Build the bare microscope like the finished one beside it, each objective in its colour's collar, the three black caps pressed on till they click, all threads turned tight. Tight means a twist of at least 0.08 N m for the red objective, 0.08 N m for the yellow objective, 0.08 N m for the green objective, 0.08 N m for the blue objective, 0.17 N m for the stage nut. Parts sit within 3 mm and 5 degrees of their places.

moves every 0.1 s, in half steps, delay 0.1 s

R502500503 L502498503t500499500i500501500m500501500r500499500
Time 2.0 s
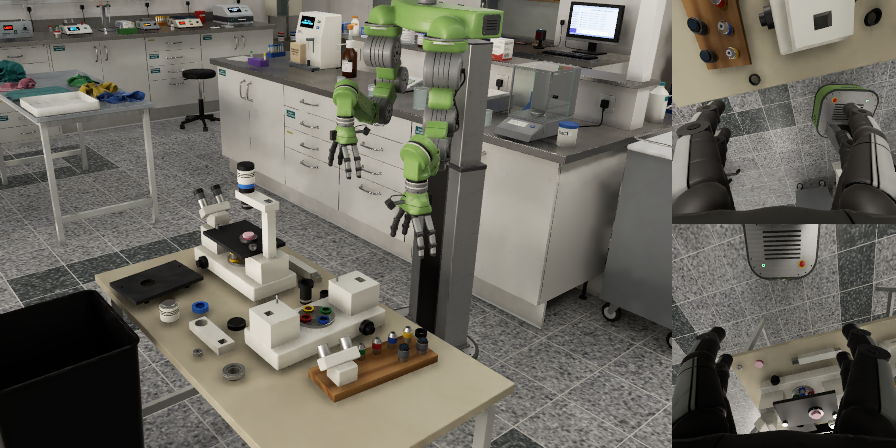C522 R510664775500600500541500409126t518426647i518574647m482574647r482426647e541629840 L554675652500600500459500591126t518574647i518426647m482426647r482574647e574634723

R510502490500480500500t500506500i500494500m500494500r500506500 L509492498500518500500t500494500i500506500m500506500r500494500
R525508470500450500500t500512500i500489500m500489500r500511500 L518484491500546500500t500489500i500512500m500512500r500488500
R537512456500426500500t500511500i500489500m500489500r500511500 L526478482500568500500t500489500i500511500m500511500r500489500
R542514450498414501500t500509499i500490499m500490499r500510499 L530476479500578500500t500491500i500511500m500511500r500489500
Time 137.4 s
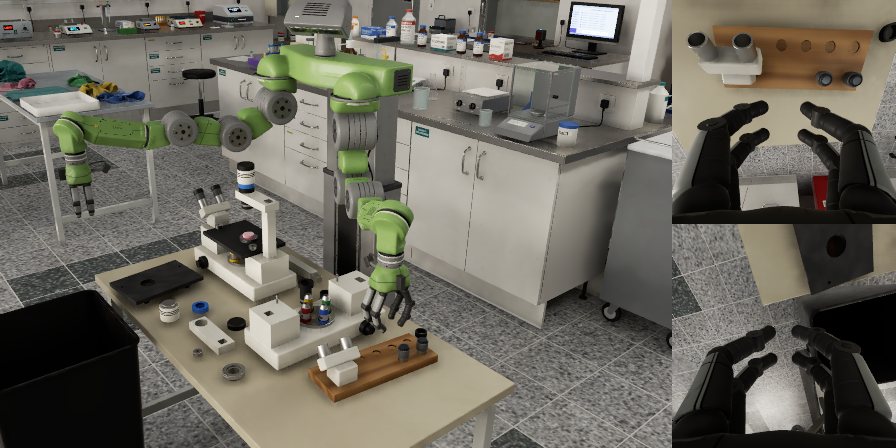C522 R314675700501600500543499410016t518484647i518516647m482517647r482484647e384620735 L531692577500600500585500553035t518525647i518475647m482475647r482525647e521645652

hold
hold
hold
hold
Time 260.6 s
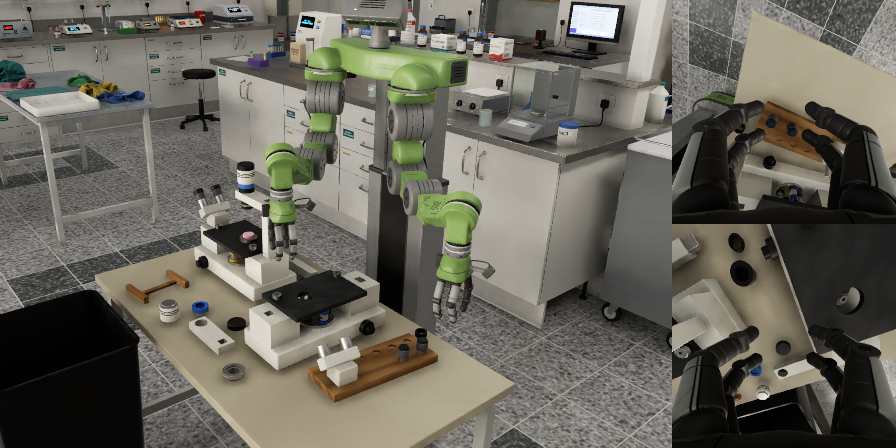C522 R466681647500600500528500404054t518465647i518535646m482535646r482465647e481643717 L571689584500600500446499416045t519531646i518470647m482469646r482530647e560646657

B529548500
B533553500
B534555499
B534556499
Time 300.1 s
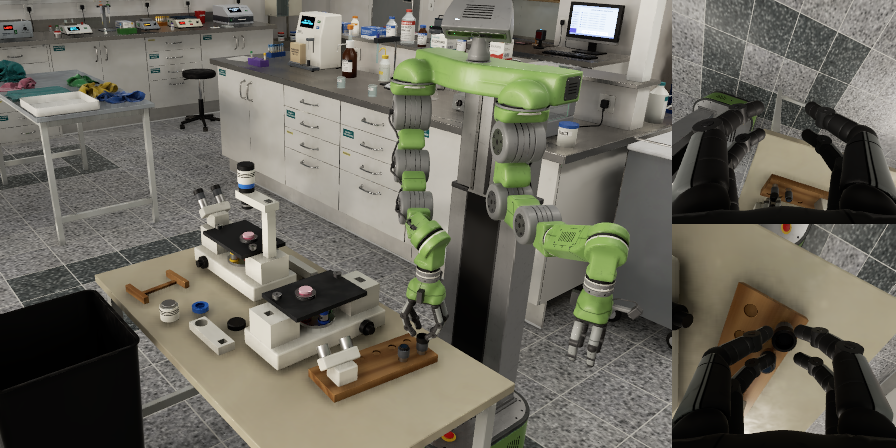C522 R558714602500600500588500453022t518481646i518519647m482519646r482480646e558661679 L636690545499600500446500416045t519531646i518470647m482469646r482530647e625647619

Rt500504500i500495500m500496500r500504500
Ri500495500m500496500
Rt500504500i500495500m500496500r500504500
Rt500504500i500495500m500496500r500504500
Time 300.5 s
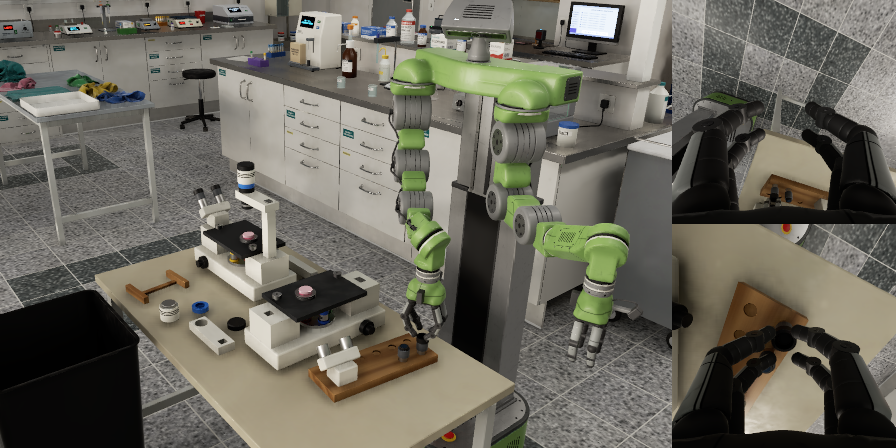C522 R558714602500600500588500453015t518484646i518515647m482516646r482483646e558661679 L636690545499600500446500416045t519531646i518470647m482469646r482530647e625647619

Rt500504500i500495500m500496500
Rt500504501i500495500m500495501r500504501
Rt500504500i500495499m500495500r500504500
Rt500505500i500494500m500495500r500505500
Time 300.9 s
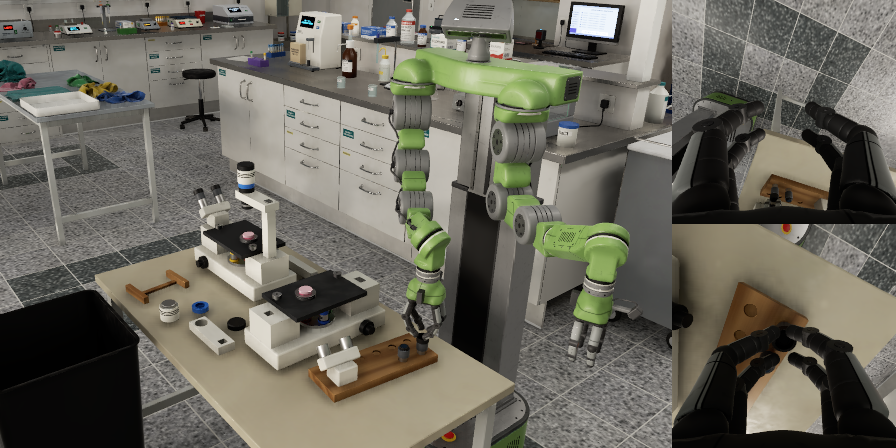C522 R558714602500600500588500453004t518489646i518510647m482511647r482487646e558661679 L636690545499600500446500416045t519531646i518470647m482469646r482530647e625647619

Rt500505500i500496500m500494500r500505500
Rt500504500m500496500r500505500
R499506503t500502499m500499499r500503500
R499514503t500505498i500492497m500493497r500506498
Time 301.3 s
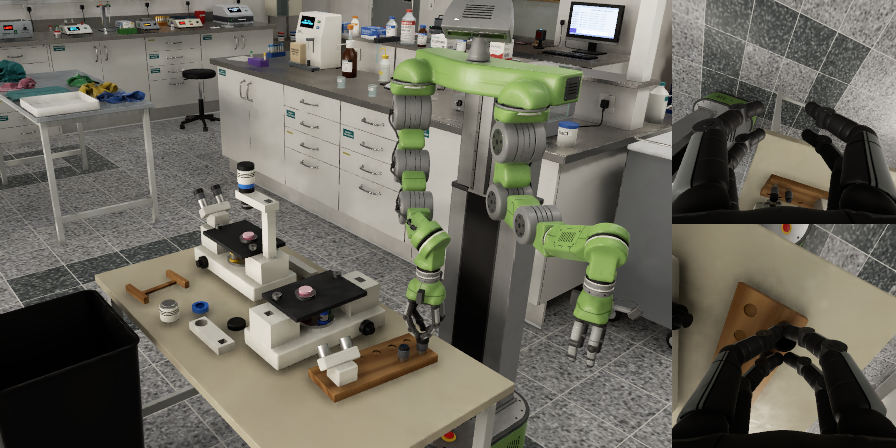C522 R558714602500600500588500453000t518493647i518507648m482506647r482492647e558661679 L636690545499600500446500416045t519531646i518470647m482469646r482530647e625647619

R500522504r500506497
R500534509t500508496i500488495m500489495r500510495
R499546512500500500500t500516492i500478488m500479489r500520489
R499554513t500522488i500470481m500471482r500528483
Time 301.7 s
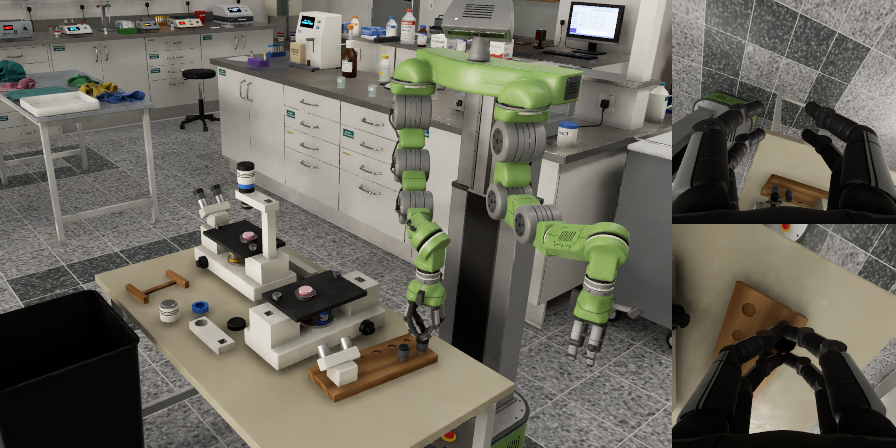C522 R558715602500600499588499453000t518494647i518505647m482505646r482493646e558661679 L636690545499600500446500416045t519531646i518470647m482469646r482530647e625647619

R498556514t500519490i500473484m500475485r500525486
Rt500514494i500479490m500481490r500519491
R498502496500500500500t500509496i500485494m500488494r500513494
Rt500506498i500490497m500492497r500508497
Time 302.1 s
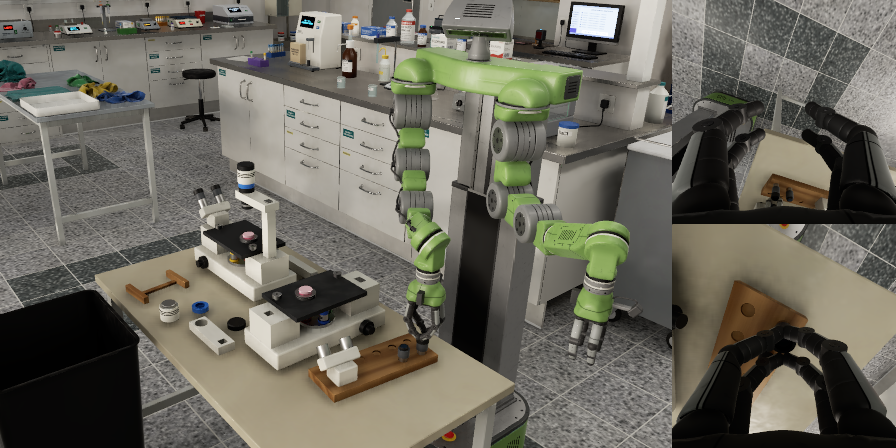C522 R558716602500600497588499453000t518495646i518505646m482504646r482493646e558661679 L636690546499600500446499416045t519531646i518470647m482469646r482530647e625647618

hold
R498506505t500508497i500488495m500490496r500510496
Rt500507498i500490496m500491496r500508497
R499504507
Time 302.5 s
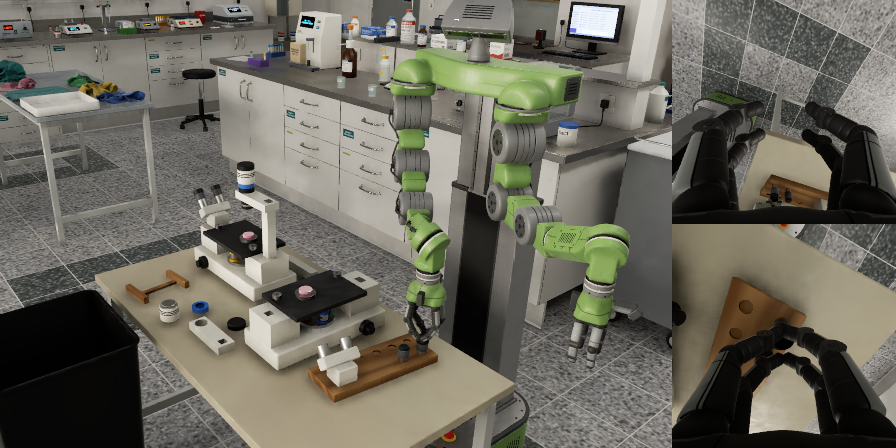C522 R558715601500600498588499453000t519494646i518505647m482505646r482493646e558661679 L636690544499600500446500416045t519531646i518470647m482469646r482530647e625647619

R500502504500500500500t500507497r500509496
R499500503t500507496i500489495m500490495r500510495
Rt500508496i500487494m500488495r500512495 L499500503t500499500i500502500m500501500r500498500
R500492504t500510495i500486493m500487493r500513494 L473500514500508500500t500495500i500505500m500505500r500495500
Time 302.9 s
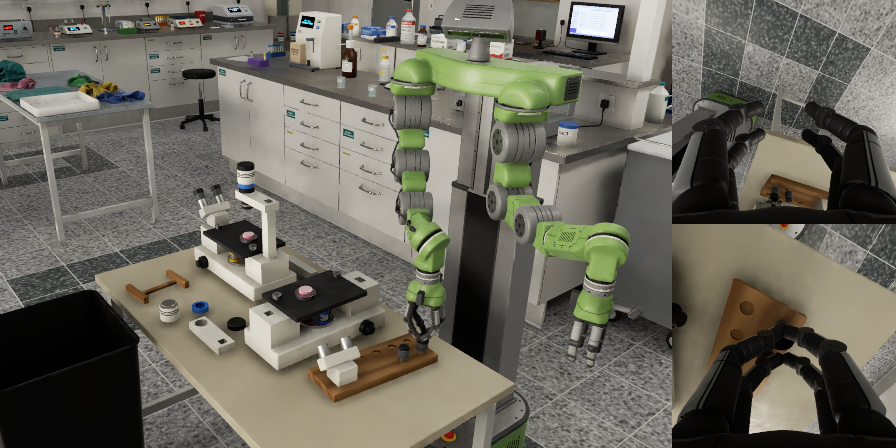C522 R558715601500600498588499453000t519494647i518505647m482504646r482493646e558661679 L636690545499600500446500416045t519531646i518470647m482469646r482530647e625647619

R500482504t500511495i500484492m500486493r500514493 L442502526500518500500i500505500
R488456499t500505497i500491495m500493496r500508496 L409506541500530500500t500495500i500505500m500505500r500495500
R474432490t500490500i500509499m500510500r500492500 L389510550500536500500t500495500i500505500m500504500r500495500
R451414485500504500500t500478500i500523500m500524500r500479500 L381510552500538500500t500499500i500501500m500501500r500499500
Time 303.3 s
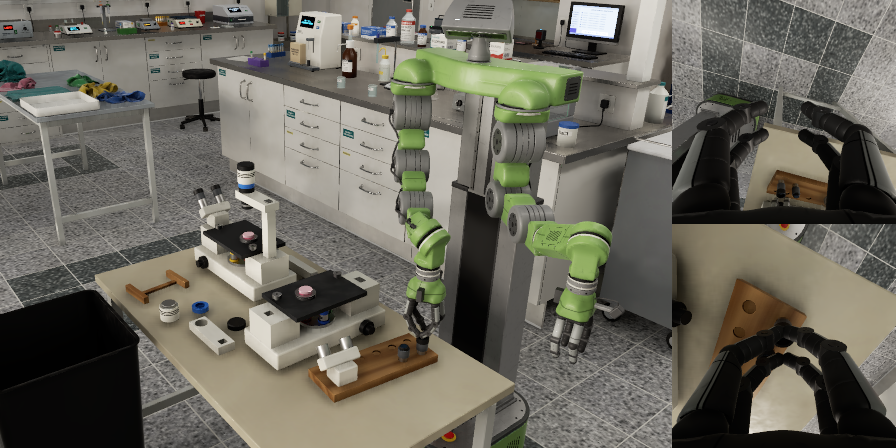C522 R557711601500600498588499453000t519494647i518505647m482504646r482493646e558660679 L625691549500600500437500423035t519525646i518475647m482474646r482526647e621648624

R431404487500508500500t500477501i500525501m500525501r500477501 L379510553500538500500t500493498i500511497m500510497r500490497e465522540
R412406500500510500500t500485500e477462484 L381508556501538502500t500499500i500501500m500501500r500499500e470522536
R402416516500512500500 L381508558501538502500t500495499i500507498m500507499r500493498
R394434537502512499500 L381506562501538502500t500502501i500497501m500498501r500503501
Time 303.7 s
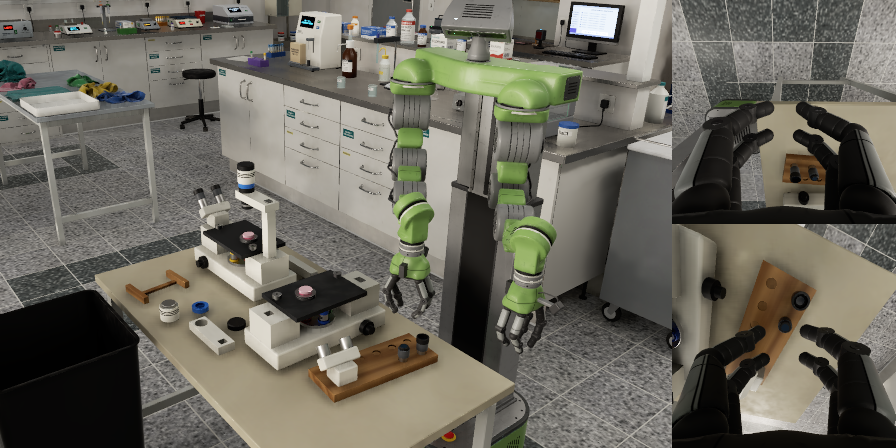C522 R544693599500600497586499449041t519471647i518528647m482528647r482472647e552651674 L601693559500600500418500442022t519520645i518482645m482480645r482519645e614652633

R391452556502512499500 L382502564501538502500m500498501
R397476577503512501500 L385504567501538502500
R402490590501512502500 L388502568501538502500e472514515
R412504601501512502500 L390500572501538502500
